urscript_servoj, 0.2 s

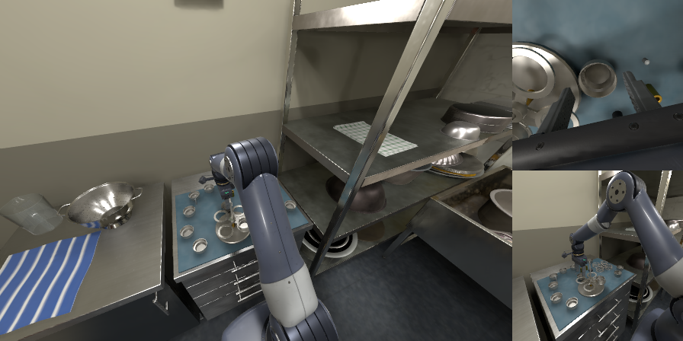R joints -5 45 71 0 64 94, 584 44 65, -1 0 -100, 100 1 -1, 66. Torso joints 502. Base. Camera 22 121 671, 73 -30 -61, -38 -93 0
servoj([-0.0823, 0.7924, 1.2353, 0.0003, 1.1218, 1.6477])
rq_move(102)
set_torso([0.502])
set_base([0.000, 0.000, 0.0000])

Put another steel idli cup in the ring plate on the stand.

servoj([-0.0815, 0.8055, 1.2384, 0.0002, 1.1064, 1.6485])
set_base([0.000, 0.000, -0.0005])
